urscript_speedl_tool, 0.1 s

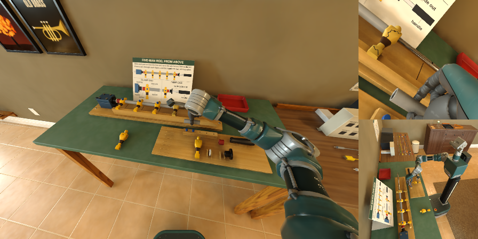R 64 444 440, 0 100 -1, 17 1 98, 8, tips 15 30 124, 15 61 126, 6 45 63, -10 42 56, -22 41 51. Base. Head 0 44. Camera 530, -1 70 71, 100 1 0

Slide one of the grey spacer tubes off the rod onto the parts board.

speedl(in_tool([0.222, -0.038, -0.003, 0.00, 0.00, 0.00]), a=5)
rq_move(255)
set_thumb([0.000, 0.000, 0.000])
set_index([0.000, 0.000, 0.000])
set_middle([0.000, 0.000, 0.000])
set_ring([0.000, 0.000, 0.000])
set_little([0.000, 0.000, 0.000])
set_base([0.000, 0.000, 0.00])
set_head([0.00, 0.00])
